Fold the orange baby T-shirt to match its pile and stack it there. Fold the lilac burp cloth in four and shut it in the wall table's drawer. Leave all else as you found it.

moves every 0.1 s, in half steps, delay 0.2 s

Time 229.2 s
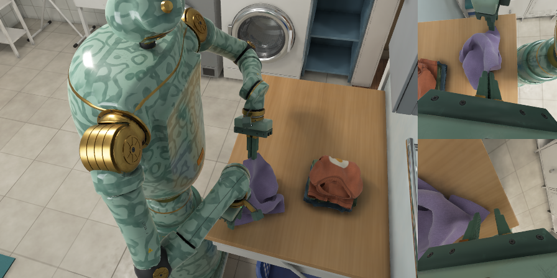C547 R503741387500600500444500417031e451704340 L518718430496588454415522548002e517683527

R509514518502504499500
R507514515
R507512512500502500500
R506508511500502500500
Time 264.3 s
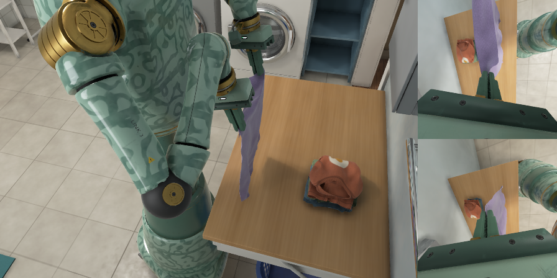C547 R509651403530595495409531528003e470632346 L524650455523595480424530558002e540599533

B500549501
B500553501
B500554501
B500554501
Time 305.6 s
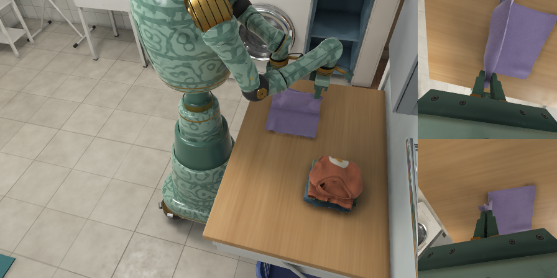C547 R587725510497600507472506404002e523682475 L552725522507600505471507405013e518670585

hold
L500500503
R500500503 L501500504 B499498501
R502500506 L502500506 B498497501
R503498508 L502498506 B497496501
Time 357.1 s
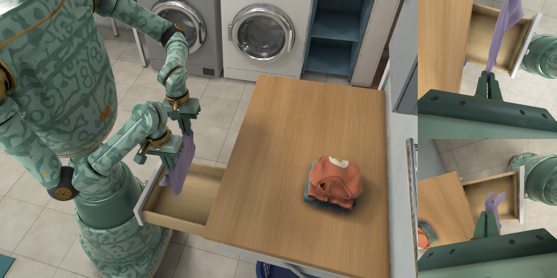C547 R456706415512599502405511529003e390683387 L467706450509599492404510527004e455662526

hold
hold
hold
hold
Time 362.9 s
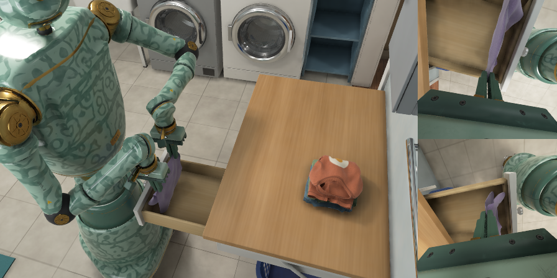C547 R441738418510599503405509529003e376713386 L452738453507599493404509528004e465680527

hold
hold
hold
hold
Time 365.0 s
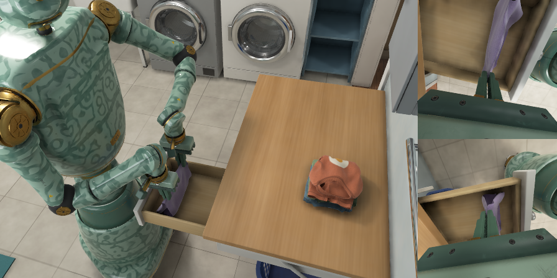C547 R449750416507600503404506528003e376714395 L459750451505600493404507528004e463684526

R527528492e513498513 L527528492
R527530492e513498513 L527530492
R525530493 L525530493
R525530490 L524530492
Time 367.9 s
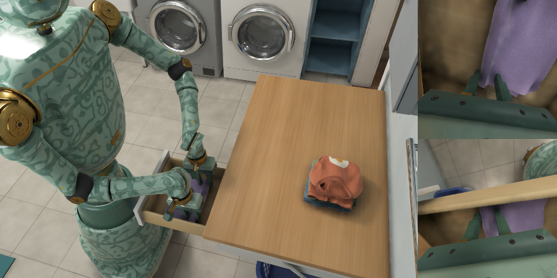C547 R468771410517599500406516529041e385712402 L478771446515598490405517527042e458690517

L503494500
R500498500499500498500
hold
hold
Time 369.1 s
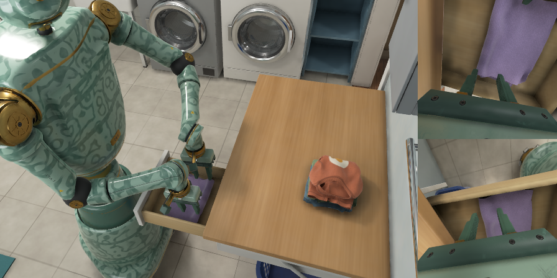C547 R465758411514599501405513529042e386712397 L476758446511599491405513527042e462685521

R479458506503500508500 L479460509502500506500
R482468506 L482468506501500504500
R488482504501498504500 L487482503501500504500
hold
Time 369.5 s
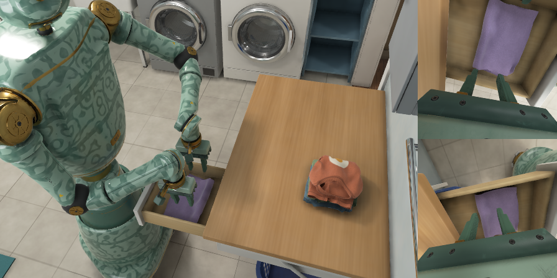C547 R461749412509600503405508529042e387712392 L471749448506600492404508528042e465682523

hold
hold
R497496500499498498500 L504508499500500500497
R495492496498496497500 L509518498500500500495
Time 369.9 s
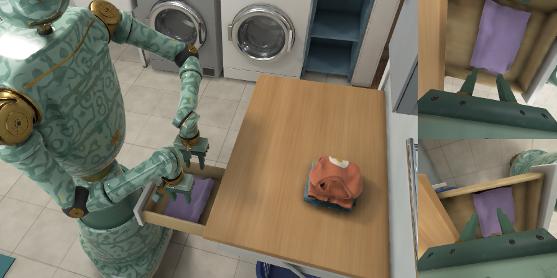C547 R460747413508600503404507529042e388711391 L470747448505600493404506528042e465681523

R492488493498494497500 L509526498501500502500
R488488491498492497500 L510530497503500500497
R486486488496492495500 L512534499503500500500
R485486487496490495500 L512538499501500502496
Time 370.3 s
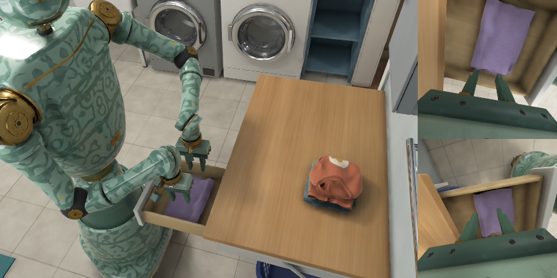C547 R459745412510599502404509525042e386712388 L472751448504600494404505528034e464683521

R481484485495488494500 L509542498501500502500
R478484484495488494500 L509542498503500500500
R477486483492488493500 L506542498503502500500
R478486482491486492500 L504542499503502500500
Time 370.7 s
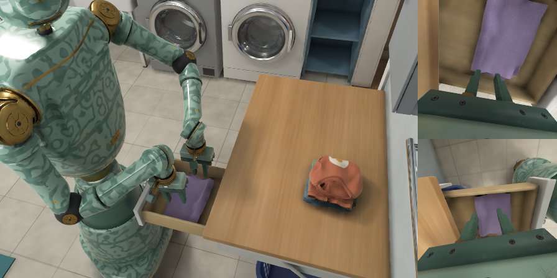C547 R455742409514599500403514517042e382712383 L474760447503600495404504528030e462686518

R478488482491486492500 L503538500503500500500
R478488482492488493500 L502532499503500500500
R481490485494492495500e479494473 L502528499503500500500
R483492488495492496500 L500522500503500500500
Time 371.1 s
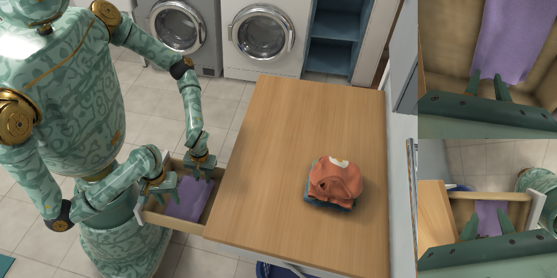C547 R450740405520598495402521507042e376712378 L475768447502600498404502529030e459689514

R489496493 L500514500
R495498496499498498500
hold
L498498501
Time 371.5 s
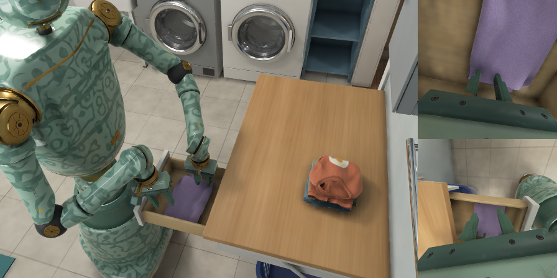C547 R448738403523597493403523502042e374711375 L476773447501600500404501529030e458690511

hold
hold
L500500500
L500502500
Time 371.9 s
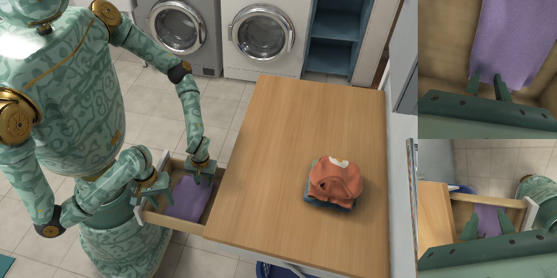C547 R448738402523597493403524502042e374711375 L475773447502600499404502529030e458690512

L500504500
L500504500
L500504500
L498504501500500500497
L498504501500500500509
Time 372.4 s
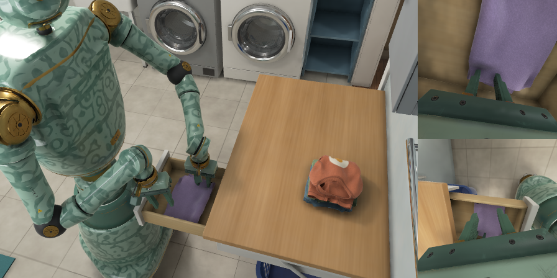C547 R448738402523597493403524502042e374711375 L476773447502600499404502529030e458690511

hold
hold
hold
hold
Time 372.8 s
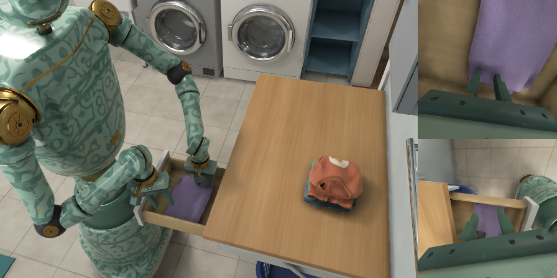C547 R447738402523597493403524502042e374711375 L476774447502600499404502529029e458690511

hold
L498484501
L497464500
L497448500497498500500
L494438502
L494428505497500500500
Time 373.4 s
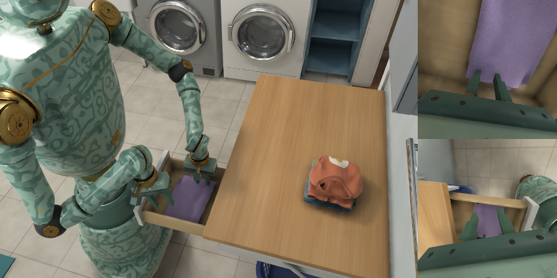C547 R448738402523597493403524502042e374711375 L475767447502600499404502528029e460688514

L492424506496500498500
L492426509495500496500
L490432510495500496500
L490444510
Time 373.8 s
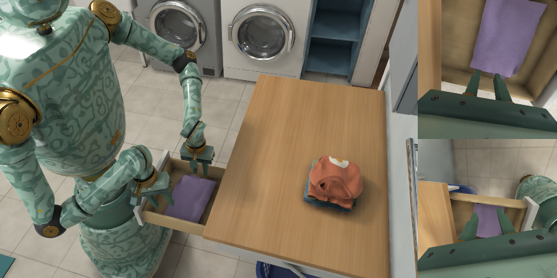C547 R448738402523597493403524502042e374711375 L473752448504600495404505528029e464683521

L492456509497500500500
L495474506
L497490502500500500500
hold
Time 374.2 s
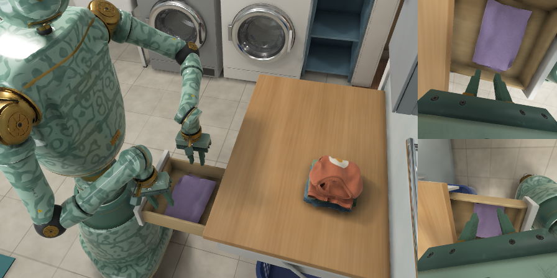C547 R448738402523597493403524502042e374711375 L472743450505600493404507528029e466679525

hold
hold
R500498500 L500498500
R500488500e503490500 L500488500e502484499
R500472500e501474502 L500474500e502464499
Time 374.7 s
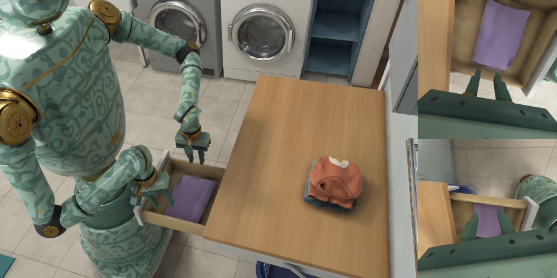C547 R448738402523597493403524502042e374711375 L472743450505600493404507528029e466679525

R500456500e501460502 L500456500e499450498
R498448501e504454499 L500446500e499444498
R498448501e503454498 L500446500e499444498
R500454500e500456500 L500456500e497450500
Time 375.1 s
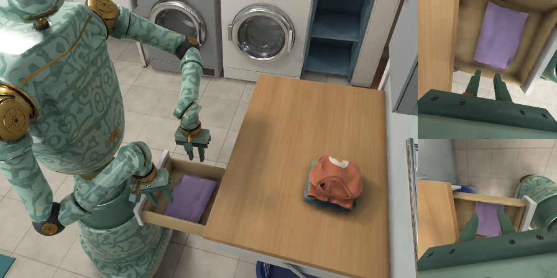C547 R448732402523597493403524502042e374704375 L472736450505600493404507528029e466670525

R500460500e498458504 L497462500e494454499
R500460500e496458505 L497460500e494454499
R498464501e493458508 L500464500e493456498
R498480501e490468510 L500478500e493466498
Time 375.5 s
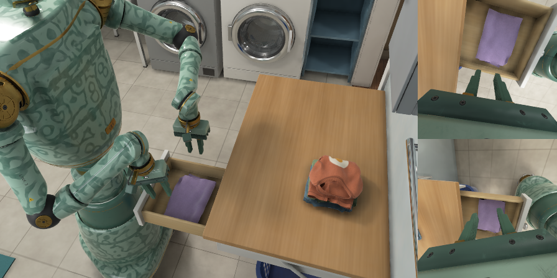C547 R448722402523597493403524502042e374694375 L472726450505600493404507528029e465659524

Re493486508 L498494501
hold
hold
hold
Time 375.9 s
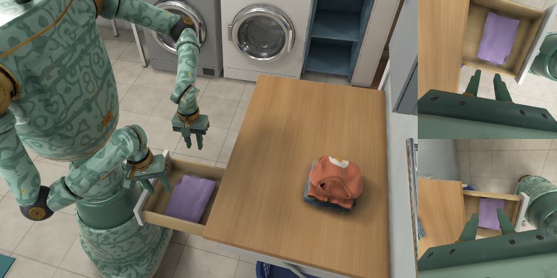C547 R447719403523597493403523502042e373690377 L472723450505600493404507528029e464655524

hold
B500502500
B500510500
B500520500
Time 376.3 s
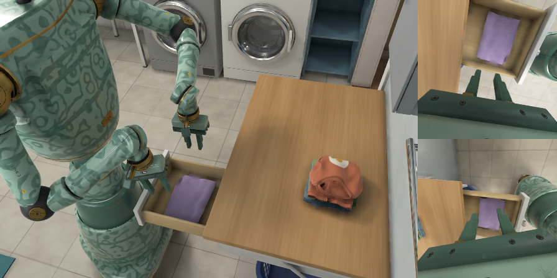C547 R448718403523597493403524502042e373690377 L472723450505600493404507528029e465655524

B500530500
B500539500
B500546500
B500550501
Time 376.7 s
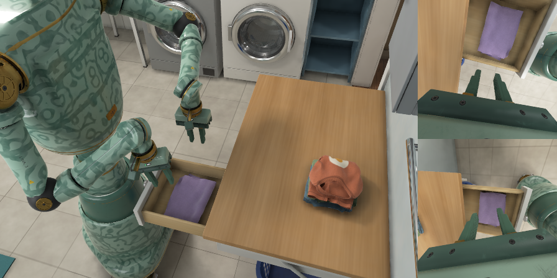C547 R451718414523597493403524502042e376690388 L475723461505600493404507528029e468655536

B500553501
B500553500
B500549500
B500545500
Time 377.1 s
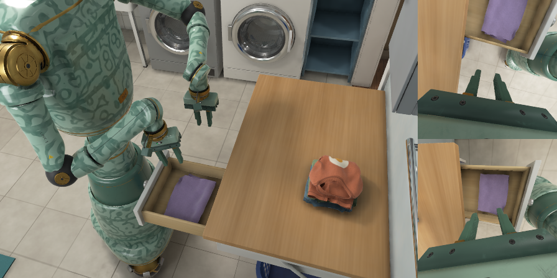C547 R457718435523597493403523502042e383690409 L482723482505600493404507528029e474655556

B500538501
B500528501
B500518500
hold
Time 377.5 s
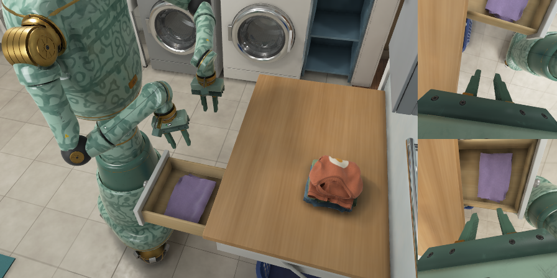C547 R462718451523597493403523502042e387690424 L486723498505600493404507527029e479655572

hold
R498500497
R491502495496494498500
R485504491495488496500
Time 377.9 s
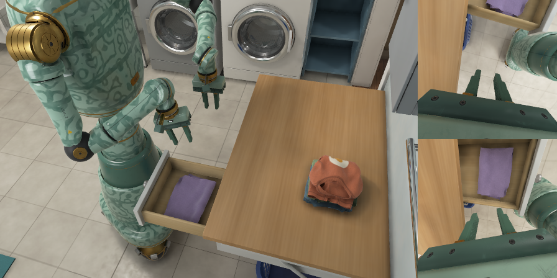C547 R462718452523597493403524502042e388690426 L487723499505600493404507528029e479655574

R480506488494486495500
R478506484491484495500
R478506484491484495500
R476508486491482495503
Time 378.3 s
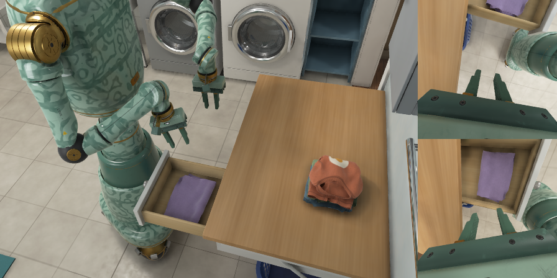C547 R459720449527596491404526491042e382690424 L487723499505600493404507528029e479655574

R475510487491482495500
R473510485491480495500
R471510485489478493500
R468512485488478491500e447486478
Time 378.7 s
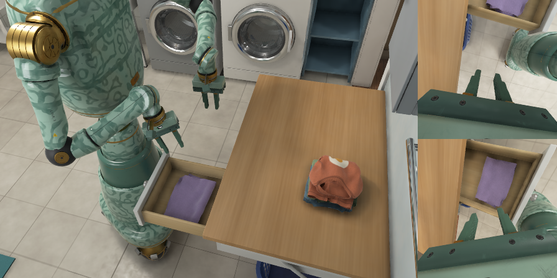C547 R454722446532594488407529476045e373689421 L487723499505600493404507528029e479655574

R468514485488478491500
R467516487487476493503
R464516490485474491500
R464516493485472491500
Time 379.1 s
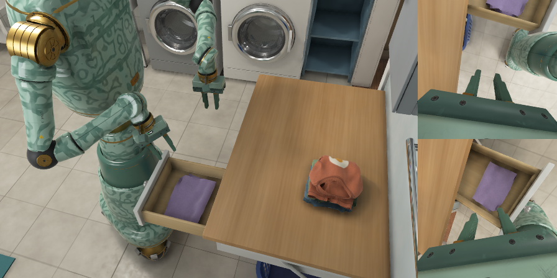C547 R447725443540591486415531458047e362686416 L487723499505600493404507528029e479655574

R462518497485472491500
R462520499484472492500
R458520502481472492500
R455520504478474492503
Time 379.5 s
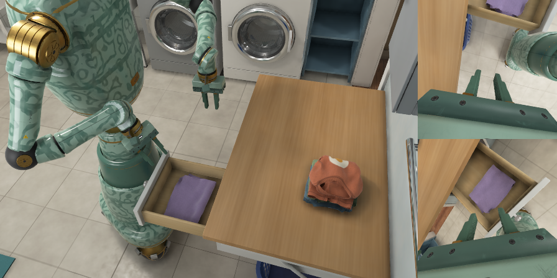C547 R439729442548586485427530438048e350680412 L487723499505600493404507528029e479655574

R452520507477474493500
R451520508477474493500
R452522507478476494500
R455522507479476493500
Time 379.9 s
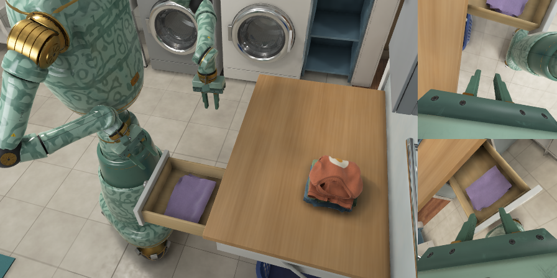C547 R429733443556581481443522421051e341675411 L487723499505600493404507528029e479655574

R459524506479476493500
R465524507481478495503
R472526506482480493500
R478528507482480493500
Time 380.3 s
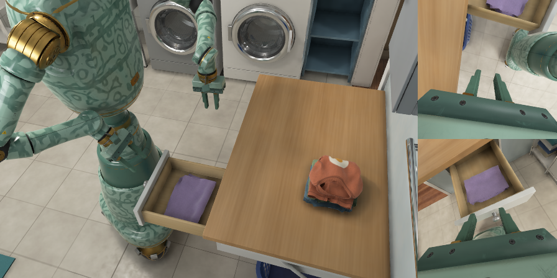C547 R421738445563575480458511410054e335670411 L487723499505600493404507528029e479655574

R484530505486484495500
R488530501490488497500
R491536502494494499500
R494542502497496500500
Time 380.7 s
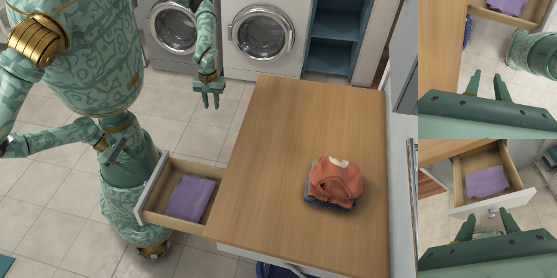C547 R417745446568571480469503405054e334670413 L487723499505600493404507528029e479655574

R495546504498498501500
R497546502498498501503
R497548502
R497544502
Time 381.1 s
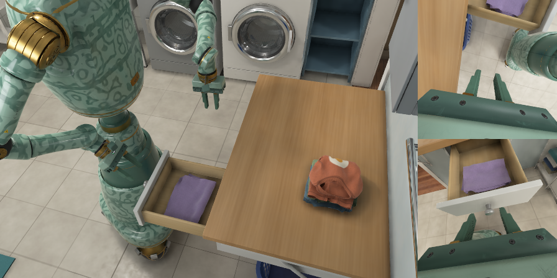C547 R416754446568571480471501404056e335674416 L487723499505600493404507528029e479655574

R498526501498500501500
R498510501
hold
R500500500
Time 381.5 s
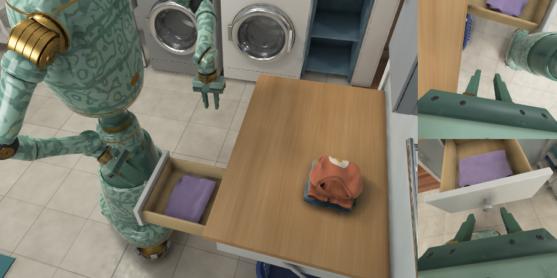C547 R416760447568571480471500404057e337676419 L487723499505600493404507528029e479655574

hold
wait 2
R506506498
R512514496
R519520495
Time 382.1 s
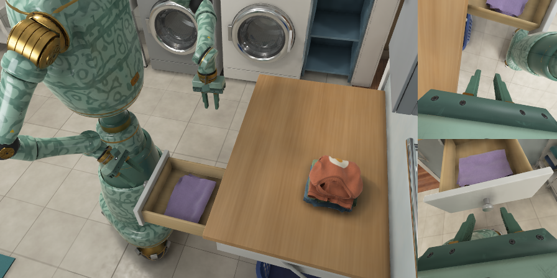C547 R416761446568571480471500404057e337676419 L487723499505600493404507528029e479655574

R524522494
R525524493
R524526492e528514501
R521522494
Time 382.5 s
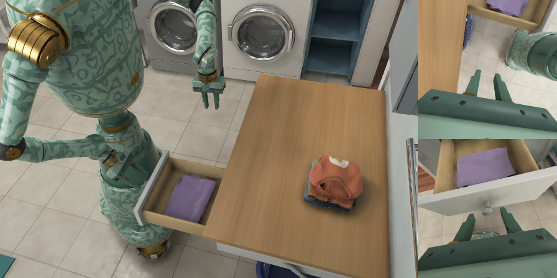C547 R421766445568571480471500404057e341680420 L487723499505600493404507528029e479655574

R515518496
R507510499
hold
hold
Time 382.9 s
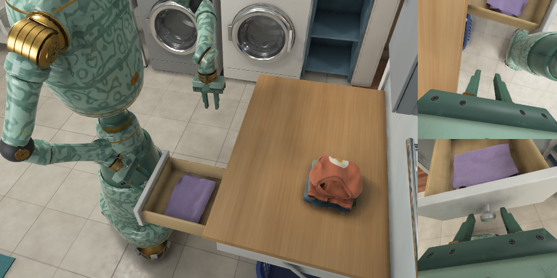C547 R425770444568571480471500404057e345682421 L487723499505600493404507528029e479655574

hold
R499500498500500500460
R499500498500500500460
R500498500500500500460
R501498504502498499469
hold
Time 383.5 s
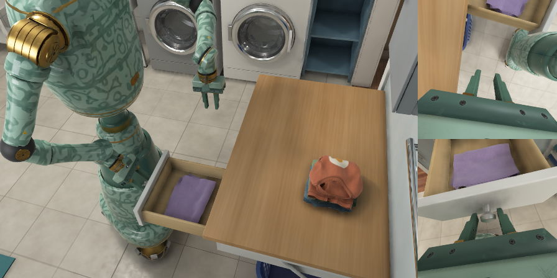C547 R425770444568571480471500404031e345682421 L487723499505600493404507528029e479655574

hold
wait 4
R506498501
R514498499
R525498496
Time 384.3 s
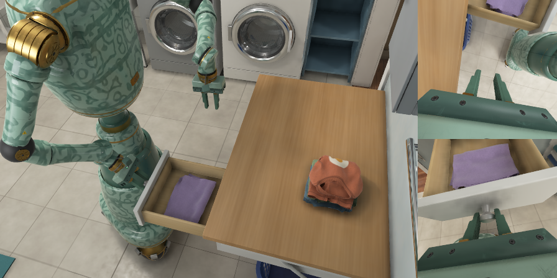C547 R425770444568571480471500404031e345682421 L487723499505600493404507528029e479655574

R528498494
R528498494
R529498495
R531498494
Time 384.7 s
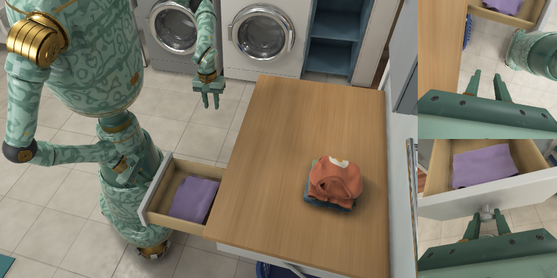C547 R429770442568571480471500404031e348683420 L487723499505600493404507528029e479655574

R532498493
R537500492
R538500491
R541500491
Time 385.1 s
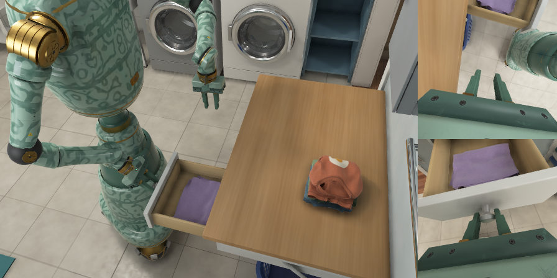C547 R435770440568571480472500404031e352684419 L487723499505600493404507528029e479655574

R541500491
R543500490
R545500490
R547500489
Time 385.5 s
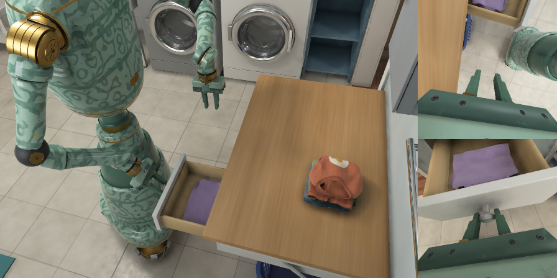C547 R443770438568571480472500404031e357686419 L487723499505600493404507528029e479655574

R547500489
R549500488
R549500488
R549500488
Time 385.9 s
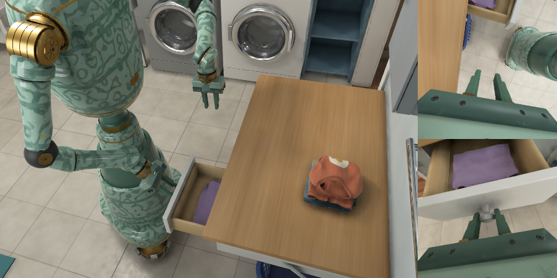C547 R453769435568571480472500404031e364687418 L487723499505600493404507528029e479655574

R549500488
R547500489
R545500490
R545500490
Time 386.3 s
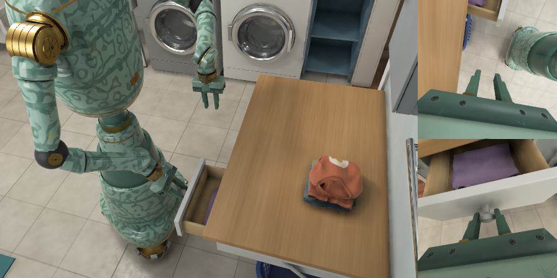C547 R463769432568571480472500404031e372688418 L487723499505600493404507528029e479655574

R543500490500500500500
R541500491
R539500492
R537500492
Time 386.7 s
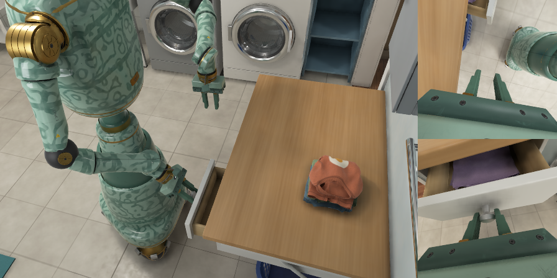C547 R471769429568571480472500404031e379688418 L487723499505600493404507528029e479655574

R534500494
R531502494
R531502494
R529502495
